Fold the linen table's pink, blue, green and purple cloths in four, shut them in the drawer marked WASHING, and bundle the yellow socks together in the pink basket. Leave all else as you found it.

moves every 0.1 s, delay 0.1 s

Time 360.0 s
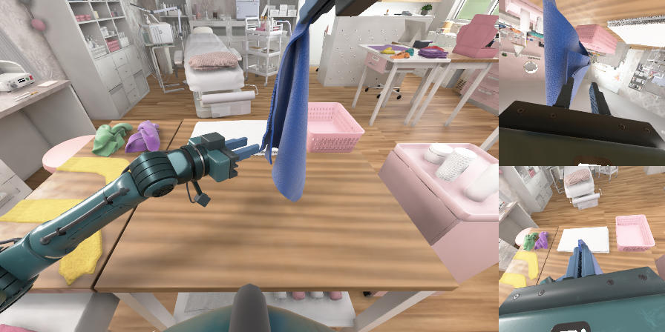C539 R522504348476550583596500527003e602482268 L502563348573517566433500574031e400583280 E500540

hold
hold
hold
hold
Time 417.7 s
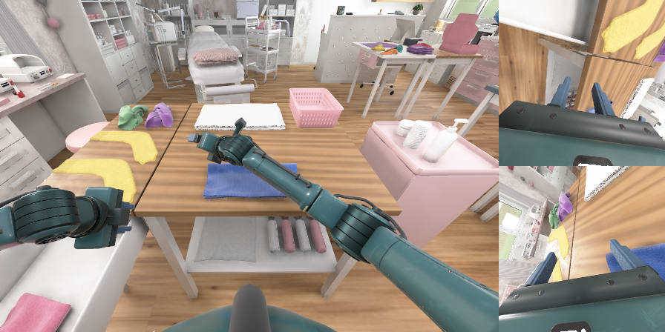C539 R465594387448552568580557517100e551576303 L426602324492582557500443582040e369550250 E500540

R541537498478502475500
R541528494478501477500e499474511
R540520490478500480500e499473511
R539511488480500483500e498478509
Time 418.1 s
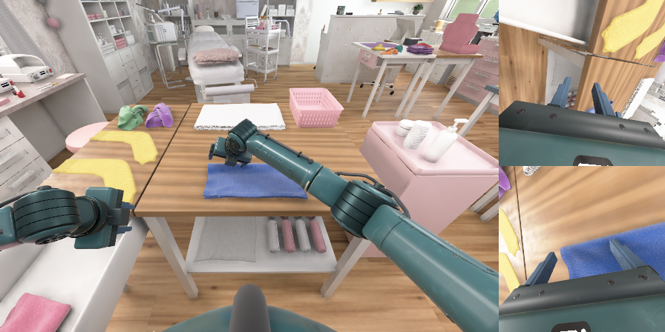C539 R482607386473584546596529502100e551566308 L426602324492582557500443582040e369550250 E500540

R536506486481500485500e498480506
R532501485482499487500e497480506
R528497485483498490500e498481505
R524495485485499492500e498485504
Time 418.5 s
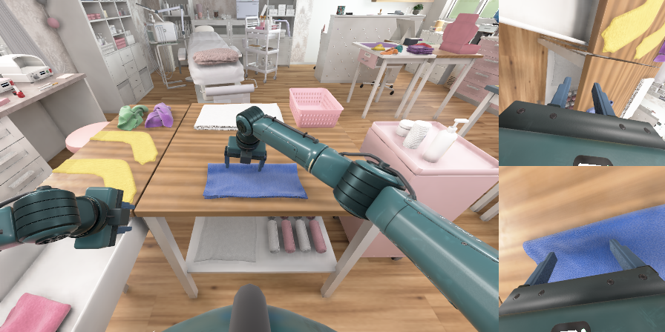C539 R496608380490597522599510499100e551558310 L426602324492582556500443582040e369550250 E500540

R521493487487499493500e497486503
R517493488489499495500e499489502
R514492490490499497500e498490502
R511493492492499497500e498492500
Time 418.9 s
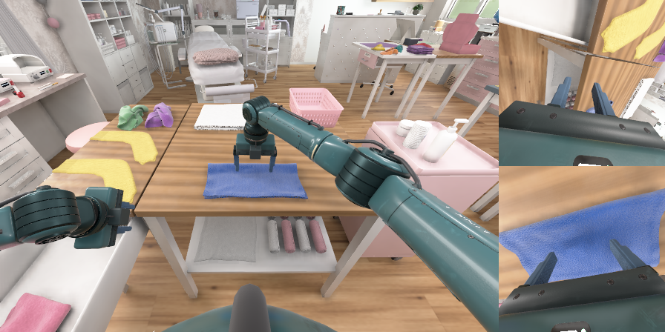C539 R504605375498600506600502500100e550553311 L426602324492582557500443582040e369550250 E500540

R507495494494499498500e498493500
R505497496
hold
hold
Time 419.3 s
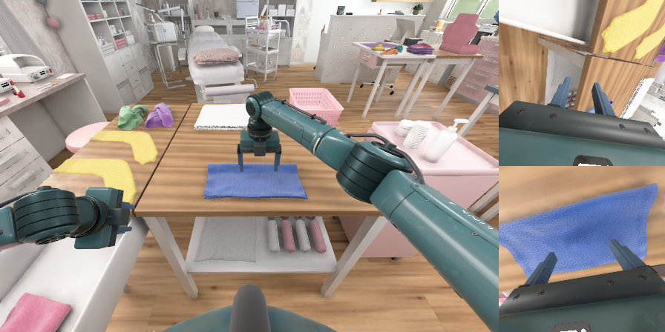C539 R506604373500600500600500501100e550552312 L426602324492582557500443582040e369550250 E500540

hold
hold
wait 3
R499509498499500499500
R498518497
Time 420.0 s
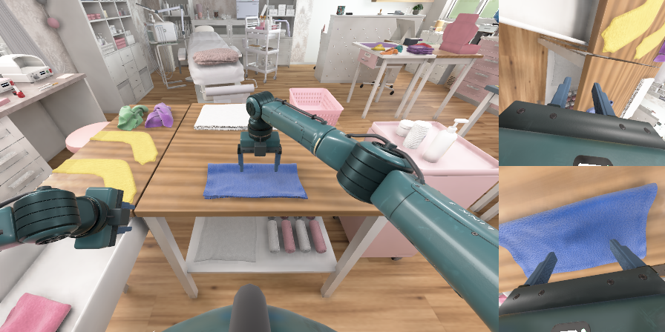C539 R506605373500600500600500501100e550552311 L426602324492582557500443582040e369550250 E500540

R497522497 L499500500
R498520498
R499512499
R499504500
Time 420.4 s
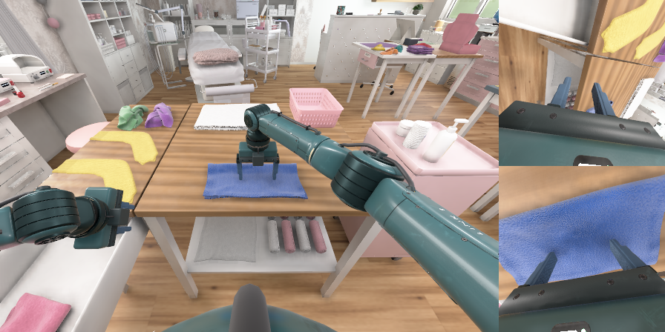C539 R505613372500600499600500501100e548556310 L426602324492582557500443582040e369550249 E500540

hold
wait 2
R501501500
R501502500
R500504500
